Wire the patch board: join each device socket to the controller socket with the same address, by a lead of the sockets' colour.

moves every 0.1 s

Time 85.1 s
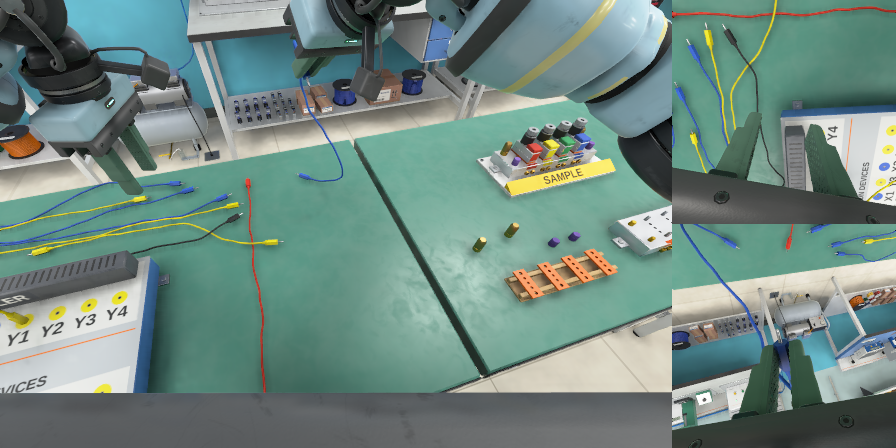C551 R487551353451571551419486443011e581540301 L429575324500600500501500400041e377552276 E500551

R517535472491496493500
R517536471491497493500
R518536470491498493500
R518534471492498493500
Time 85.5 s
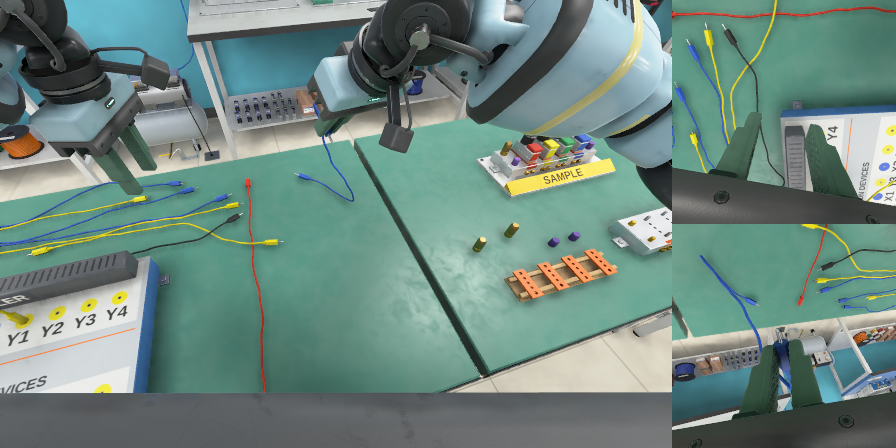C551 R495566341457581539420487441011e589545299 L429575324500600500501500400041e377552276 E500551

R518534471492498494500
R518534470492498493500
R518533470492498493500
R518533470492499493500
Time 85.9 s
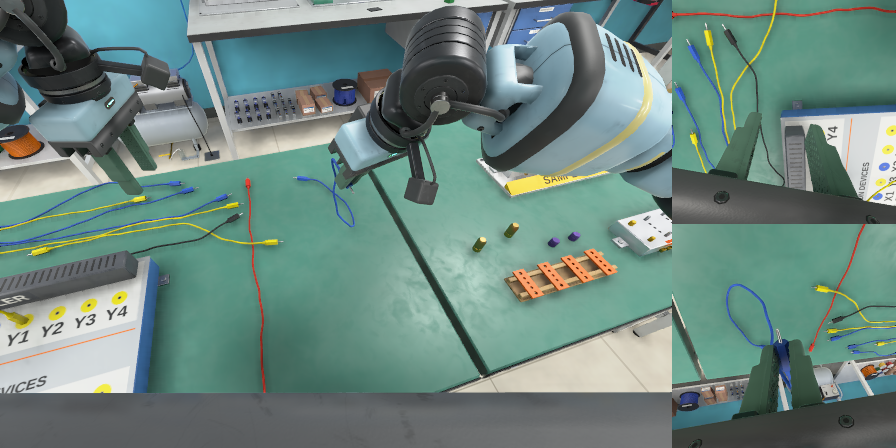C551 R503581328465589529421488440011e595550297 L429575324500600500501500400041e377552276 E500551

R518533470493500493500
R519532470493500493500
R519533469493500492500
R519532469493500492500
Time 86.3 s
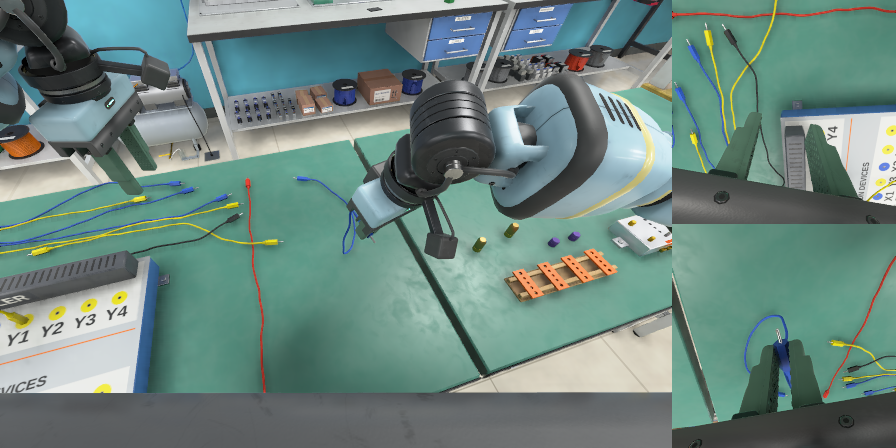C551 R510594316474594521419491441011e600555294 L429575324500600500501500400041e377552276 E500551

R519531468493500492500
R520531469493501492500
R520531469494501492500
R519531469494501492500
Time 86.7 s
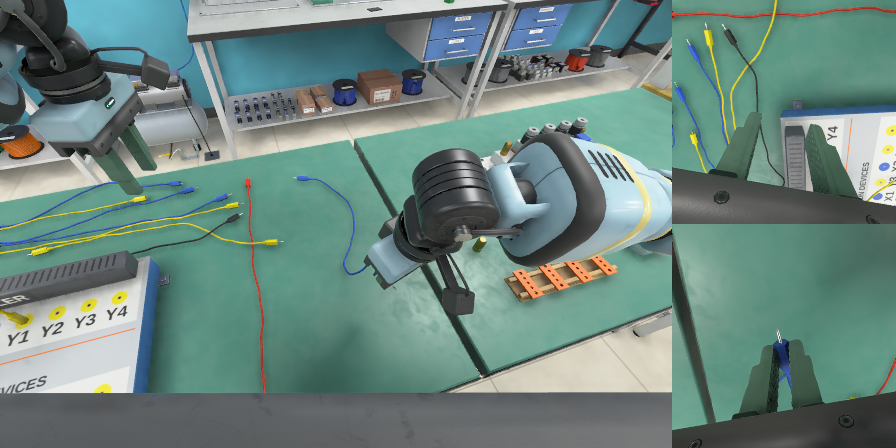C551 R520609301487599511418496443011e604560291 L429575324500600500501500400041e377552276 E500551

R519530469493501493500
R517527472494501493500
R514523477495500494500
R511518482496500496500
